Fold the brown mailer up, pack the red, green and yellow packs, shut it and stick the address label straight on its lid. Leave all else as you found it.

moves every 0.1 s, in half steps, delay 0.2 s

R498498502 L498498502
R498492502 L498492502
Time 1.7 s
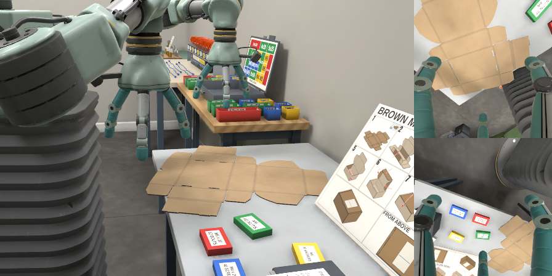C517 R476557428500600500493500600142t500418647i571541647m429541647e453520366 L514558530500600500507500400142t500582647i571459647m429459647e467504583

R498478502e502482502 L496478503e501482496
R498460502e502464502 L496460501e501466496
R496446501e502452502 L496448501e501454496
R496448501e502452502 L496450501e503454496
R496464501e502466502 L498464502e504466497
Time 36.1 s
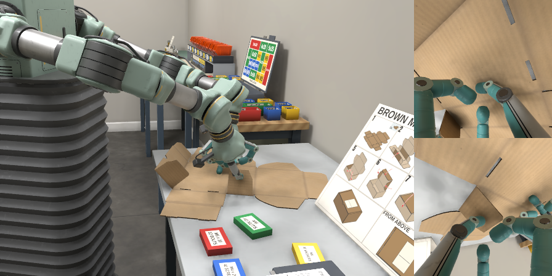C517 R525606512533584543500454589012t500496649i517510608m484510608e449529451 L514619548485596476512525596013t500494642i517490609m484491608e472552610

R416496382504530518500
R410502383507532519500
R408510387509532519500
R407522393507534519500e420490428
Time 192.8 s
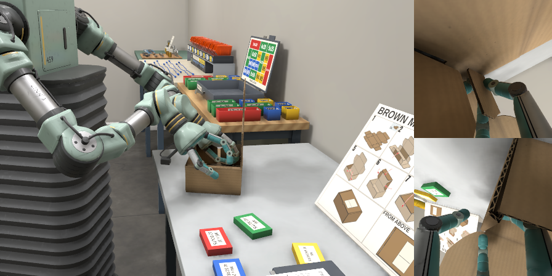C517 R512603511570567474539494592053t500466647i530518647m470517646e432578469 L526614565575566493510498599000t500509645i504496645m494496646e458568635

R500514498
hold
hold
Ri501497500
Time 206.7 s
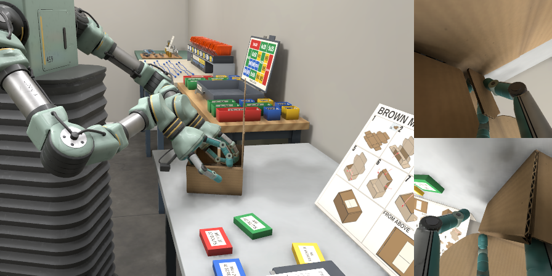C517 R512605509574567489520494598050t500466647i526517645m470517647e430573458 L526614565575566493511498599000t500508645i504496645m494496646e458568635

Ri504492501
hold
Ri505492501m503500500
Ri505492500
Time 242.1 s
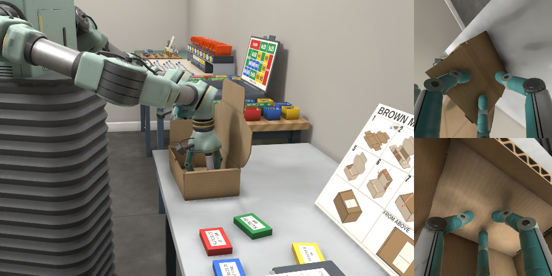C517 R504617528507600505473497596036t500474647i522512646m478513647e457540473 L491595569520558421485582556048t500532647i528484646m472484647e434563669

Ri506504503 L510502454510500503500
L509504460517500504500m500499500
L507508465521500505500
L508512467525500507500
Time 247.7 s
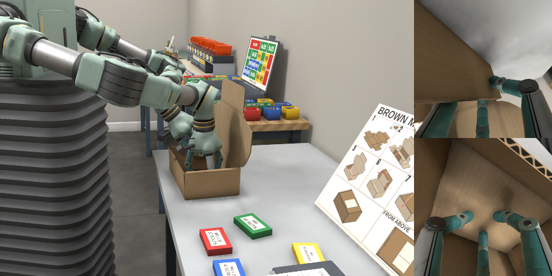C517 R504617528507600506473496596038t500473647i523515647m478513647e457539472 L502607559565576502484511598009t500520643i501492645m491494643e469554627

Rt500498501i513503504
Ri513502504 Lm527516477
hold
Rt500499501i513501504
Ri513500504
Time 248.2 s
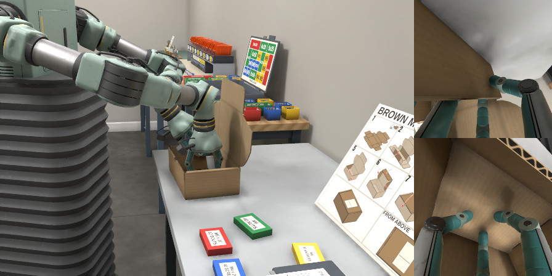C517 R504617529507600506473496596039t500473647i523516647m478513647e457539472 L502607560565576502484511598009t500520644i501493645m492495643e469554628

hold
Ri513499504
hold
Rt500499501i512498504
L502492500504498499500t500487494i482515485m518511488
Rt500500501i512497504 L504502499513490504500t500498499i497503498m503502498
Rt500501500i512496503 L506512497521482509500t500501500i501500500m499499500
L507522495528476512500t500502500i502499500m498499500
Ri512496503 L507526495526478513500t500502500m498499500
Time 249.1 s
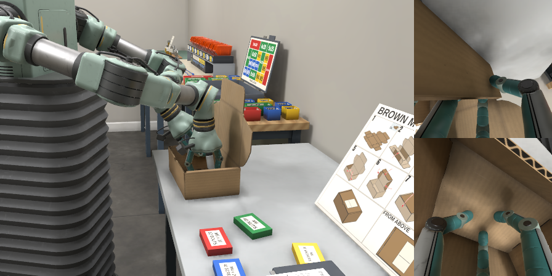C517 R504617529507600506473496596039t500472648i523516647m478513647e457539472 L502607560563577508480506598012t500521644i502491646m490494644e469554624

Rt500501499i512495503 L504522497517484510500
Li502502500
Ri512494503 L498506502504496503500m501501499
Ri512494503 Li503503500
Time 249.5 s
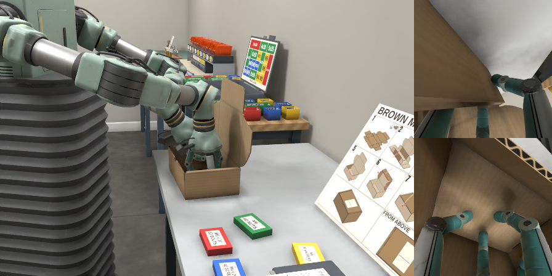C517 R504617529507600507473495596038t500473647i523515647m478513647e457540473 L503610559558578523470494595018t500524644i502489645m488491644e471555615

Rt500501500i512494503 Lt500499499i504504500m502502499
Ri512494503 Li504505500
Lt500505502i504509502m495499502
Rt500502500i512493503 Lt500506503i504508503
Li503508502
Li502508501
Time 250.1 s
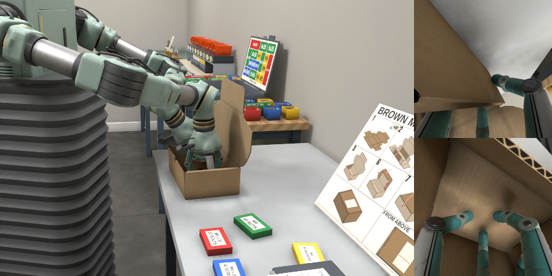C517 R504617529507600507474495596038t500473647i523515647m478513647e457540473 L504610559558578524470493595019t500526645i502489645m486491645e471555614

Ri512492503 Lt500492497i496512495m509505496
Lt500480492i484519484m522513487
Lt500472486i474524471m531518476
Ri512491503 Li474524472m528517478
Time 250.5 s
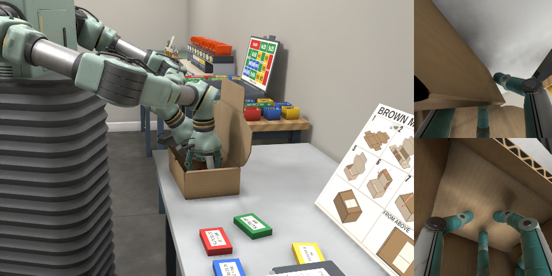C517 R504617529507600507474495596038t500473647i523515647m478513647e457540473 L503610559558578523470493595016t500524645i500491645m488493644e471555614

Ri512491502 L497502504498500502500t500476487
L497498506492506499500t500476488
Ri512491502 L495494507487510496500m528516478
L495490507483514494500i477522474
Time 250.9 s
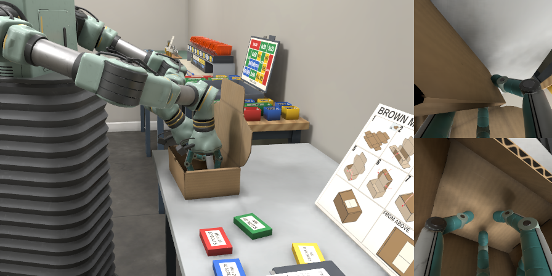C517 R504617529507600507474495596037t500474647i523514647m478513647e457540473 L503610559559578522471495596012t500522644i498493643m488494644e471555615

L493486505481516492500i476521475m529515478
Ri512491502 L494482503479518493500i475519474
L496480501481516490500t500481490
Ri511495503 Li474518474
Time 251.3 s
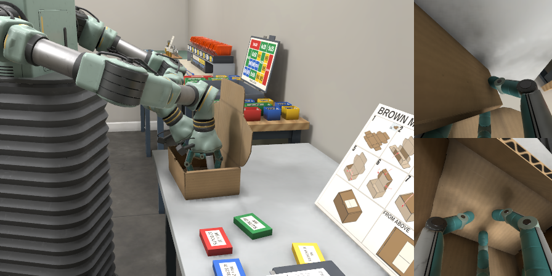C517 R504617529507600506474496596036t500476646i525508646m478513647e457540473 L503610560562578510479505598004t500518643i499498643m489498643e469555623

Rt500498501 Lm529512478
Rt500497501i510499504 Lt500481490i473518473
Ri509503505 Lt500480489m529513477
Rt500496501i509506505 Li473519472
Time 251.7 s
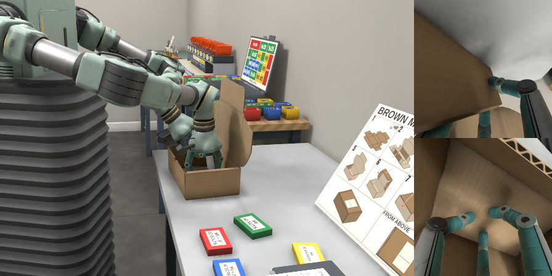C517 R504617529507600506473496596035t500476646i527502645m478513647e457539472 L503609560565576503484510598004t500517643i499498644m489498644e468555627

Ri509508506 Li472519472m530513476
Rt500495502i509510506
Rt500495502i509511506
Rt500495502i510512506 L498492500504498497500t500487494i482512484m519508487
Rt500494502i510513506 L499494504511494494500t500498499i497502498m504502498
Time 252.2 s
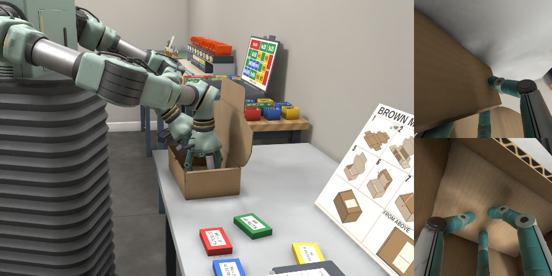C517 R504617528507600506473496596035t500475646i525503645m478513647e457539472 L503609560565576502484511598004t500518643i499498645m489498644e468555628

Ri510515506 L501496508519488491500t500501500i501499500m499499500
Ri510515506 L501498510527484488500t500502500i501499499m498499500
Rt500493502i510516506 L501504510524484487500
Ri510517506 L501508510514488482500t500501500
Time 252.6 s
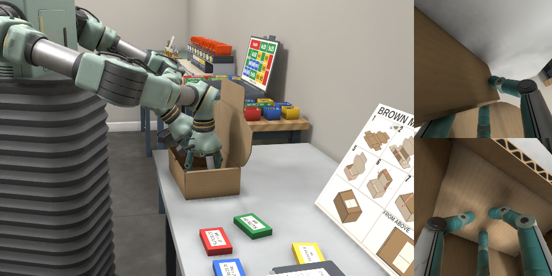C517 R504617528507600505473497596035t500475646i525505645m478513647e457540472 L503608561568573511480504598009t500519644i503495646m489495645e468556623

Ri510518506 L503510510501494476500t500498499i498503498
Rt500493502i510519506 L503512510492496473500t500496499i497504498m498504499
Ri510520506 L501514510491498475500t500494499i497505498
Ri511521505 L501520510492500483500t500495500m498505499
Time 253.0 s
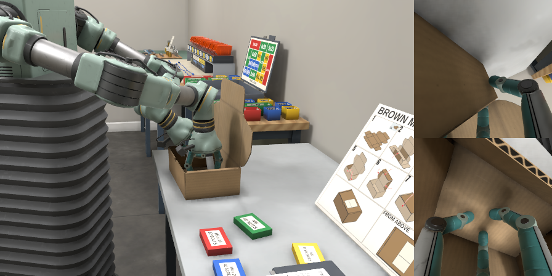C517 R504617527507600505473497596035t500474646i524507646m478513647e457540472 L504608561575564518475502597009t500518643i503494645m489494644e467560620

Rt500495502i510521505 L501526508493500491500t500495500i498505498
Ri510522505 L499534506i498505498m498506499
Rt500497502 L497538504496500501500t500494498
Rt500498501i512516504 L497540504496500501500t500493498m500507499
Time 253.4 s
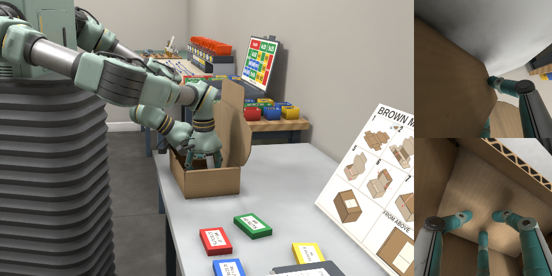C517 R504617528507600505473497596039t500471647i521516647m478513647e457539472 L505610562580558515476508597008t500517645i501495644m486494645e465562621

Ri512515504 L497544504496498501500t500492497i499505499m501507499
Rt500499501i514510504 Li500505499
Rt500500501i514509504 Lt500490496i501505499m503507498
Ri515507504 Lt500490495i502505499m504508497
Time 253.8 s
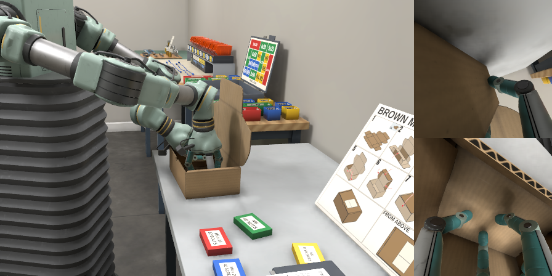C517 R504617528508600506473497596040t500471647i520521647m478513647e457540472 L505611562579560513476511596009t500517645i499496644m484495646e466562622

Rt500501500i515506504 Lt500489495i503505500m505508497
Ri515505504 Lt500488494
Ri516504504 Lt500487493i504506500m506508496
Ri516503504 Lm507509496
Rt500502499i516502504 Lt500486492i504506500m507509495
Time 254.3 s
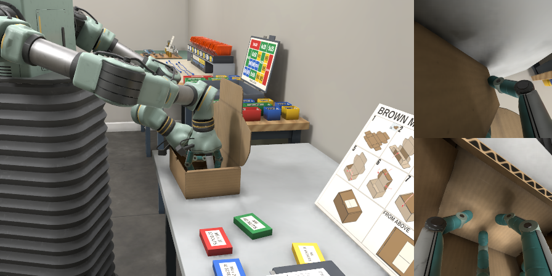C517 R504617528508600505473497596040t500472648i520521647m478513647e457540473 L505612562578561513476511596009t500517645i499496644m484495646e466562622

Ri516501504 Lt500485492i504506501m507509495
Rt500503499i517500503 Lm508509495
Ri517500504 Lt500484491m508510494
Ri516502504 Li504506500
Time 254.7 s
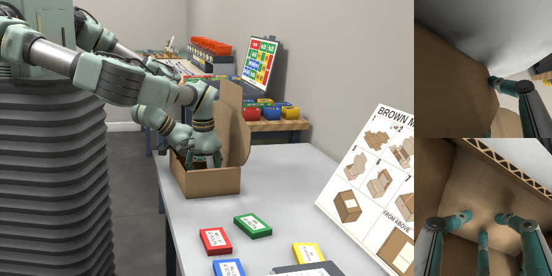C517 R504617528507600506473496596039t500472647i521519647m478513647e457540473 L505612562578561513475511596008t500517645i501496645m485495646e466562622

Rt500502500i516501504 Lt500483491m508510494
Ri516500504 Lt500482490m508511493
Ri516499504 Lm509511493
Lt500481490
Ri517498504 L497534504t500482489m508511493
Rt500503500i517497504 L498520500t500493493i520498500m497503496
L500504498t500501496i535491500m490498497e497508490
Ri517496504 L499488494t500505497i537488498m487496498e499504490
Ri517495504 L499472492503500494500t500508500i524488499m486494500e503498492
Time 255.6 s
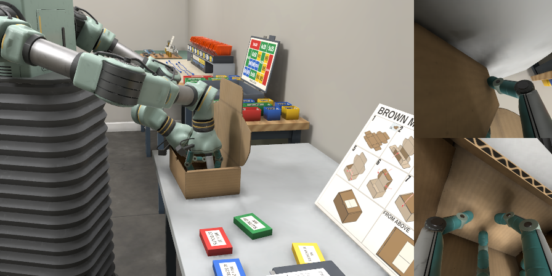C517 R504617528507600506474496596038t500473647i521518646m478513647e457540473 L505612562578562513475511596013t500517643i510495645m484494644e466562622

Ri517494504 L491454491503500506500t500510502i503493501m488494501e507490495
Ri517494504 L477446491503500526500t500511505i494497503m494493503e514478498
Ri517493503 L467442492503502540500t500509504i492499502m499494503e520464499
R493518491t500500499 L463440495502502548500t500506503
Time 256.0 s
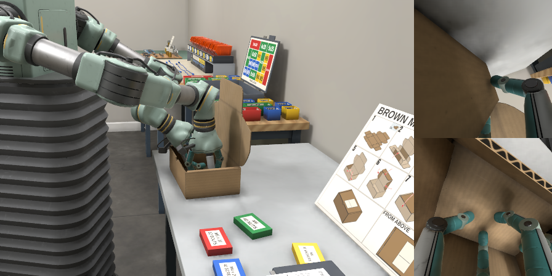C517 R504617529507600506474496596037t500475647i523516647m478513647e457540473 L504608561577562514475510596049t500526643i536483645m470488643e467560622

R490494485498500498500i518492503 L457438498501504550500i497500500
R489460479498502498500 L454438502497502551500
R491416477t500499500i516494503 L449438509493502551500t500501500
R492378485t500499501i505499501 L441436514489502552500
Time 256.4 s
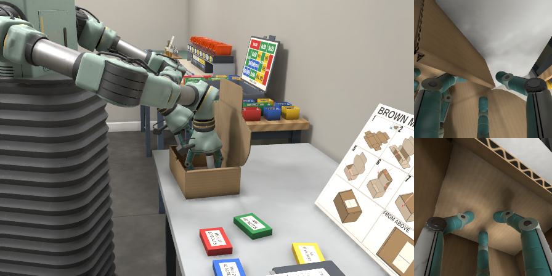C517 R504616528507600506474496596038t500475646i527511647m478513647e457539471 L498599561559579513475503597052t500533646i530483647m470483646e471552622

R488362471503500492500i490502498 L436436521485502550500
R483370448506500487500i486503498 L438440522484502548500
R484396413508500483500i487504497 L454456516487502536500
R487424387506500481500i492503498 L473474508
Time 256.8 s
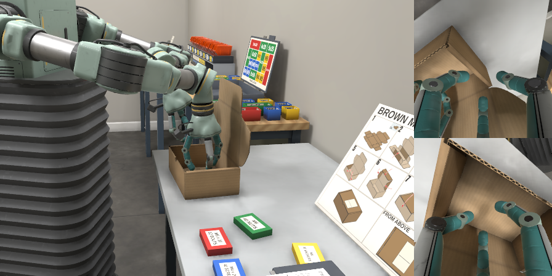C517 R503600524509599506474496597043t500474647i534509649m478513647e456526462 L489590562536593507476502597052t500534646i529483647m470483646e474541629

R492450366504500483500i496502499
R496466363502500486500
R497478398501500490500
R496488442
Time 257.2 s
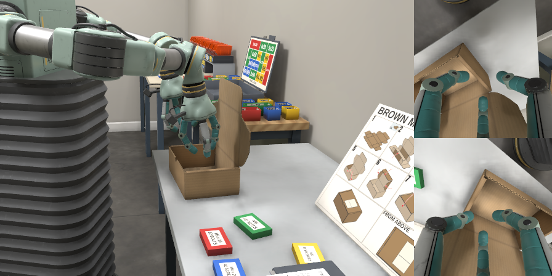C517 R502588507519598509474496597037t500474647i523513647m478513647e446522444 L485586564524597502476504597052t500534646i529483647m470483646e473539632

R497494478
hold
hold
hold
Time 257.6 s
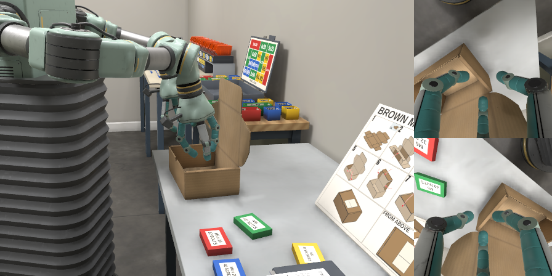C517 R502586497522597510474496596037t500474647i523513647m478513647e442522439 L485586564524597502476504597052t500534646i529483647m470483646e473539632

hold
hold
hold
R498500502
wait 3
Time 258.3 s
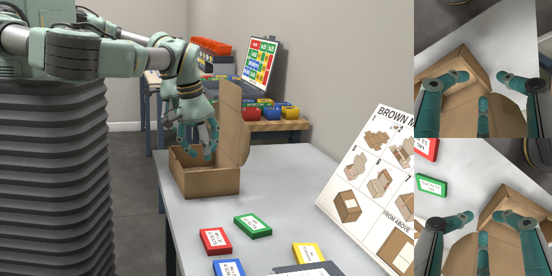C517 R502586497522597509474497597037t500474647i523513647m478513647e442522439 L485586564524597502476504597052t500534646i529483647m470483646e473539632

hold
R504500457499502504500t500492500i507504500m492504500 L499496520501510506500
R511502412495502511500t500484500i514508500m485508500 L501496540502522514500e481518543
R517504371494502515500t500476500i520512500m479512500 L502494558503530520500e474520560
R518504358492502517500t500479500i519511500m481511500 L502494564501534522500
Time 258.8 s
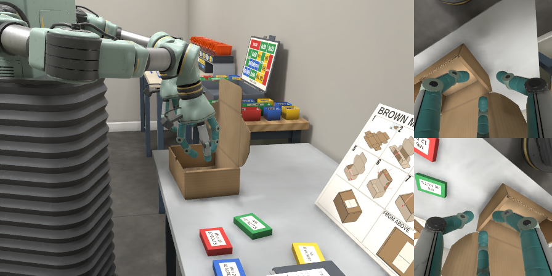C517 R502587494521597509474497597044t500470647i526515647m474515647e441522437 L485586565523597502478503598052t500534646i529483647m470483646e472539634

R519506352492502517500 L503494566501536522500
R519508352492502517500 L503494568501536522500
R517518356492502517500 L503494568503536522500
R516530365494502517500 L504494564503534522500
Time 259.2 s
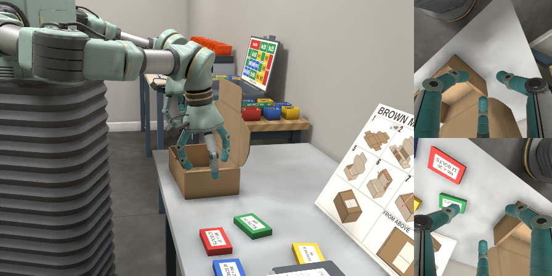C517 R506588472512599505476498597090t500446647i546526647m454526647e437521434 L485586575511599500496501600052t500534646i529483647m470483646e468541644

R516558379494502515500 L502496546502526516500
R513576397494502513500
R507568429
R501540462497500504500
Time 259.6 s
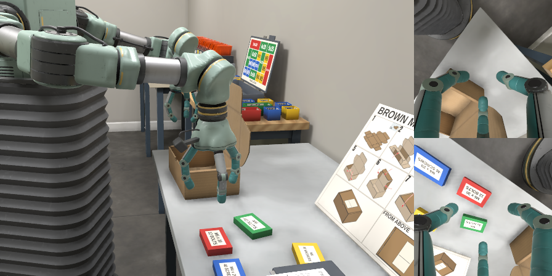C517 R509594451503600502477499597093t500446647i547527647m453527647e439526436 L485585584501600500513500599052t500534646i529483647m470483646e465540650

hold
hold
hold
hold
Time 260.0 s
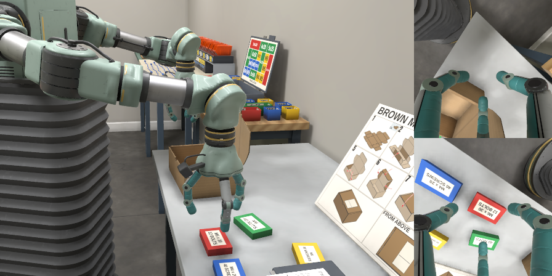C517 R509601444500600500477499597093t500446647i547527647m453527647e440529438 L485585584500600500515500599052t500534646i529483647m470483646e465540650

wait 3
R498496502
hold
hold
R499538506e511520519
R497576508e516540528
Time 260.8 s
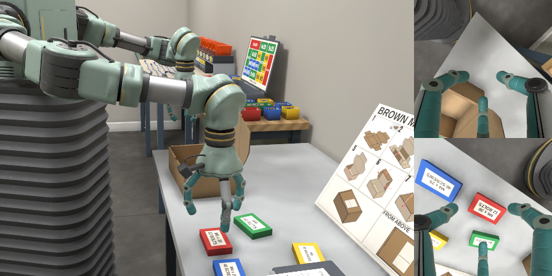C517 R509601444500600500477500597093t500446647i547527647m453527647e440529438 L485585584500600500515500599052t500534646i529483647m470483646e465540650

R495596509
R497586504
R496556503
hold
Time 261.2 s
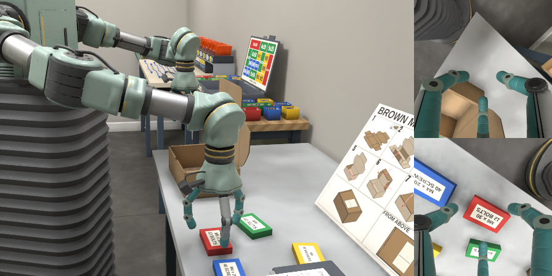C517 R509613445500600500477499597093t500446647i547527647m453527647e441535441 L485585584500600500515500599052t500534646i529483647m470483646e465540650

hold
hold
hold
Rt500504500i496498500m503498500
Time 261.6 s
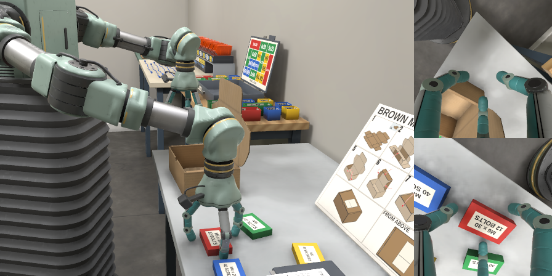C517 R509617445500600500477500597093t500446647i547527647m453527647e441537442 L485585584500600500515500599052t500534646i529483647m470483646e465540650

Rm504498500
Rt500504500i496498500m504498500
Rt500504500i496498500m504498500
Rt500504500i496497500m504498500
Rt500504500i496497500m504497500
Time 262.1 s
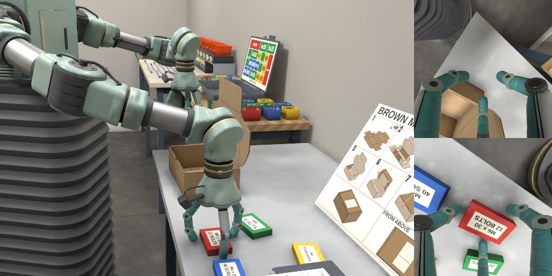C517 R509617445500600500477500597084t500450647i543525647m457525647e441537442 L485585584500600500515500599052t500534646i529483647m470483646e465540650

Rt500505500i496497500m504497500
Rt500505500i496498500m504497500
Rt500505500i495498500m505498500
Rt500506500i495498500m505498500
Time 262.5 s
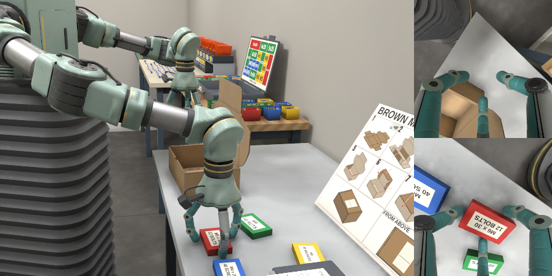C517 R509617445500600500477500597073t500456647i538522647m461522647e441537442 L485585584500600500515500599052t500534646i529483647m470483646e465540650

Rt500506500i495498500m505497500
Rt500500499i496497500m505497500
Ri495497500m505497500
Ri500499500m505497500
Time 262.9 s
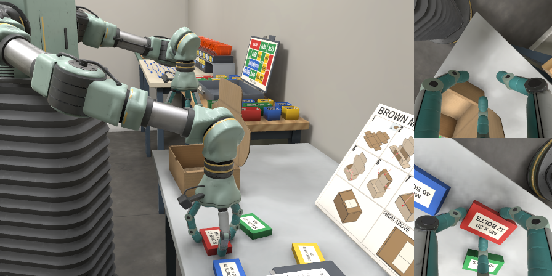C517 R509617445500600500477500597062t500461647i534520647m467519647e441537442 L485585584500600500515500599052t500534646i529483647m470483646e465540650

Rt500505500i497498499m504498499
Rt500509499i492496497m508496497
Rt500512498i487494496m512494496
Rt500509498
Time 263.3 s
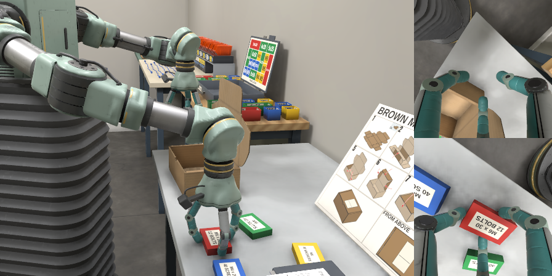C517 R509617445500600500477500597059t500462646i533518647m469518647e441537442 L485585584500600500515500599052t500534646i529483647m470483646e465540650

Ri488494497
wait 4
R496494501
hold
hold
hold
R498452500m512495496
R497410504
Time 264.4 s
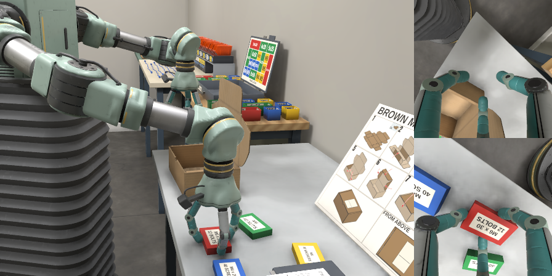C517 R509617445500600500477500597057t500463646i532518646m469517646e441537442 L485585584500600500515500599052t500534646i529483647m470483646e465540650

R497376523
R494372547
R492388574e512434496
R493410596500498500500i487495497m511496497
